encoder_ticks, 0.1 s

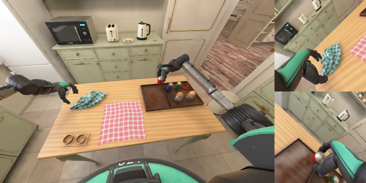R joints 39 41 -31 91 41 -70 17, 580 -257 136, 0 0 -100, 99 14 0, 40, tips 16 19 124, 24 73 126, 6 73 125, -10 43 56, -22 41 51. L joints 61 79 -72 111 64 -46 28, 483 323 145, 0 -1 -100, -98 19 0, 62, tips 15 -8 125, 24 -85 125, 7 -85 125, -10 -40 66, -21 -39 59. Torso joints 369. Base. Head -8 46. Camera 90 -11 566, 67 -10 -74, -14 -99 0
2487,2510,1695,3084,2514,1251,2246,40,16,19,124,24,73,126,6,73,125,-10,43,56,-22,41,51,2740,2949,1227,3308,2776,1520,2372,62,15,-8,125,24,-85,125,7,-85,125,-10,-40,66,-21,-39,59,369,0,0,2048,1957,2572

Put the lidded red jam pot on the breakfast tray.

2471,2557,1737,3052,2546,1272,2221,25,16,32,122,23,66,125,6,66,123,-10,43,56,-21,41,52,2740,2949,1227,3308,2775,1519,2372,62,15,-8,125,24,-86,125,7,-85,125,-10,-40,65,-21,-39,59,369,0,0,2048,1957,2572
